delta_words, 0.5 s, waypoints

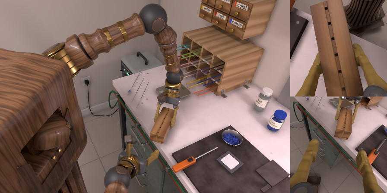R 0 664 470, 32 49 81, 93 0 -37, 85. L 97 727 670, -18 86 -47, -93 0 37, 60. Camera 779, 1 66 76, 100 -1 0

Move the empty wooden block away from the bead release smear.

R right 0 L right 71 away 49 ccw 32 close 9
